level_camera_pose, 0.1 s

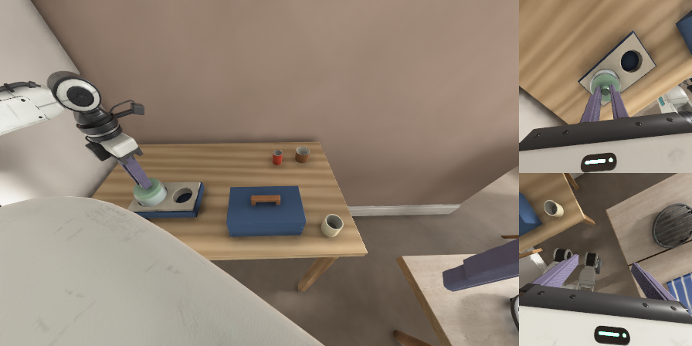R 332 278 22, 0 100 0, 85 0 -52, 128. L -345 389 333, 0 100 0, 85 0 -52, 21. Base. Head 31 46. Camera 496, 0 73 69, 100 0 0
R583570256500600500585500448128 L414597333500600500585500448021 B500500500 E500500

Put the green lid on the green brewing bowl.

R583570255 L414597333500600500585500448035
